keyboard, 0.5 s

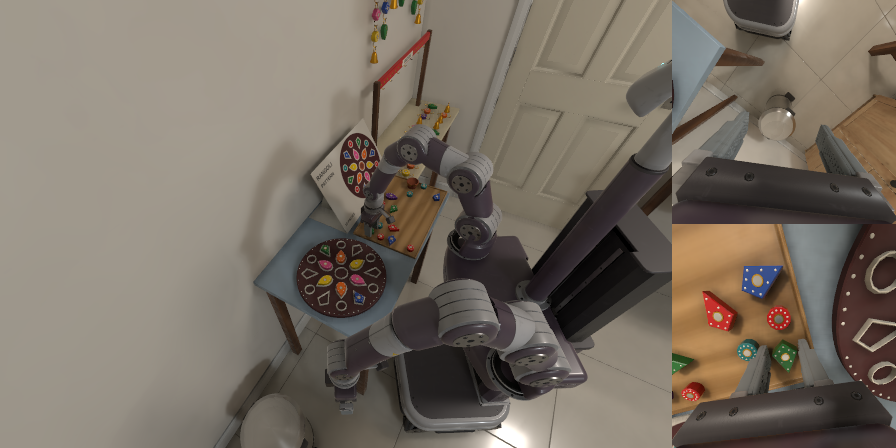R 97 1004 823, -1 100 0, -61 0 -79, 40. L -16 896 210, 0 100 0, 2 0 -100, 94. Base. Camera 1030, -4 76 65, 100 5 0

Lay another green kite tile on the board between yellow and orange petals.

R> d1 f2 x40
